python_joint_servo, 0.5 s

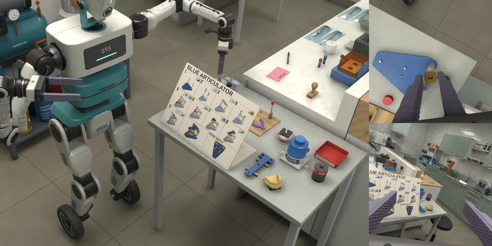R joints 5 40 54 136 -63 81 -27, 341 -254 1247, 59 80 -7, 79 -57 23, 128. L joints 89 106 -86 105 91 -93 38, 280 574 968, 0 0 -100, -64 77 1, 29. Torso joints 384. Base. Camera 1530 -913 2218, -54 54 -64, 68 73 5
right.servo_j([0.096, 0.703, 0.943, 2.373, -1.097, 1.419, -0.471])
right.gripper.move(0.128)
left.servo_j([1.558, 1.855, -1.503, 1.828, 1.584, -1.626, 0.670])
left.gripper.move(0.029)
torso.move(0.384)
base.move(0.000, 0.000, 0.000)

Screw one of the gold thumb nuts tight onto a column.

right.servo_j([0.083, 0.706, 0.945, 2.374, -1.093, 1.411, -0.478])
left.servo_j([1.547, 1.858, -1.520, 1.827, 1.583, -1.596, 1.521])
torso.move(0.385)
